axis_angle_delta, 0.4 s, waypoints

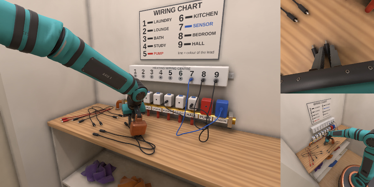R 752 -89 17, 35 31 -88, 65 -76 0, 16. Camera 80 -456 366, 88 41 -25, 42 -91 -2

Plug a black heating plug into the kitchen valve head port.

position: -0.5 0.0 1.1; rotation: 0.08 0.11 -0.99 1.0; gripper: 0.0
